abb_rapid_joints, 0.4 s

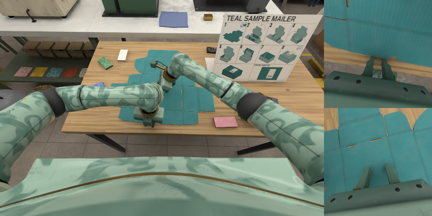R joints 54 13 -62 75 88 -81 -15, 503 29 868, 4 49 -87, 100 -7 1, 40. L joints 61 21 -89 111 101 -118 122, 314 57 864, -8 8 -99, -13 -99 -7, 22. Torso joints 370. Base. Head 0 62. Camera 117 0 1388, 47 0 -88, 0 -100 0
T_ROB_R: MoveAbsJ [54.2,12.6,-62.3,74.6,87.6,-80.6,-15.2], vmax, fine, tool0;
T_ROB_R: g_MoveTo 40.0;
T_ROB_L: MoveAbsJ [61.2,21.3,-88.5,111.4,100.7,-118.2,122.2], vmax, fine, tool0;
T_ROB_L: g_MoveTo 22.3;
Set_torso [370.1];
Set_base [0.0,0.0,0.0];
Set_head [-0.1,62.0];

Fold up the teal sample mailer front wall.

T_ROB_R: MoveAbsJ [53.8,12.2,-62.9,73.4,87.2,-80.6,-15.9], vmax, fine, tool0;
T_ROB_R: g_MoveTo 41.1;
T_ROB_L: MoveAbsJ [67.2,14.8,-95.2,106.9,107.0,-124.6,133.7], vmax, fine, tool0;
T_ROB_L: g_MoveTo 22.4;
Set_head [-0.2,61.9];
